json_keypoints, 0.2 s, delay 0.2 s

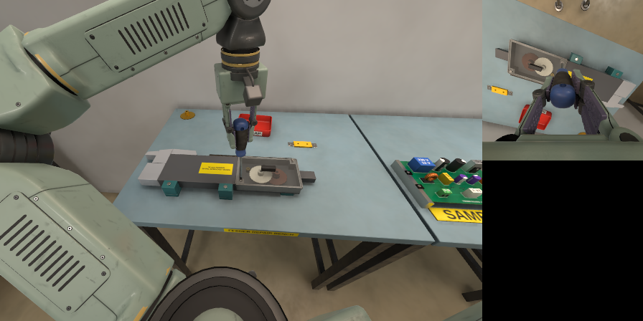R 546 -118 214, 0 0 -100, 3 100 0, 31. Base. Head -17 45. Camera 233 -24 459, 68 -21 -71, -29 -96 0
{"arm": {"points": [545.8, -117.8, 334.0, 545.5, -143.0, 214.0, 547.0, -92.5, 214.0]}, "base": [0.0, 0.0, 0.000], "head": [-0.296, 0.786]}

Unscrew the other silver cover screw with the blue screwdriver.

{"arm": {"points": [546.3, -117.7, 333.0, 554.2, -123.8, 213.0, 538.3, -111.7, 213.0]}, "base": [0.1, -0.1, 0.000]}
